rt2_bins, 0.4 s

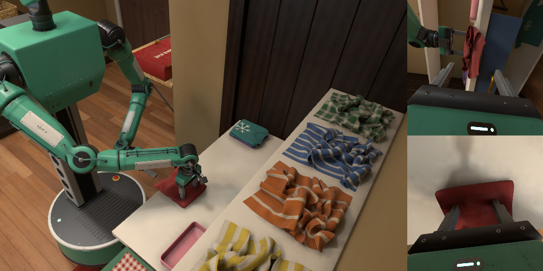R 631 119 803, 0 1 -100, 0 -100 -1, 70. L 412 124 781, 100 1 -4, -4 1 -100, 85. Base. Camera 1158 -493 1812, -45 60 -66, 79 62 3

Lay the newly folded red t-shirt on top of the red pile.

0 117 127 128 128 128 128 92 128 128 128 128 128 128 58 128 128 128
